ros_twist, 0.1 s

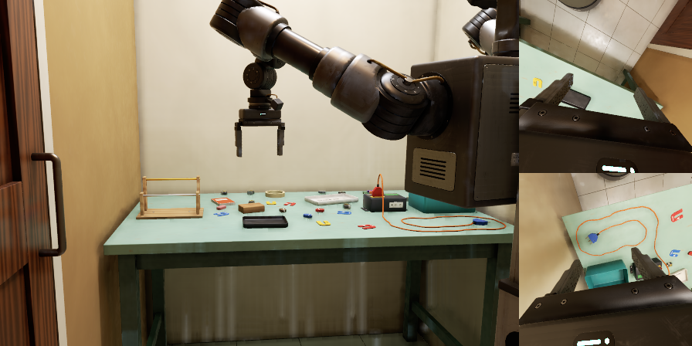R 533 -440 325, -1 8 -100, 22 97 8, 89. L 511 373 295, 0 0 -100, 0 100 0, 110. Base. Camera -624 769 416, 93 -32 -15, -33 -94 0

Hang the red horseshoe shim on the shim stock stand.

right_twist: {linear: {x: 0.053, y: 0.196, z: -0.119}, angular: {x: 0.22, y: 0.09, z: -0.69}}
right_gripper: {position: 0.083}
left_twist: {linear: {x: 0.000, y: 0.000, z: 0.000}, angular: {x: 0.00, y: 0.00, z: 0.00}}
left_gripper: {position: 0.110}
cmd_vel: {linear: {x: 0.000, y: 0.000}, angular: {z: 0.00}}
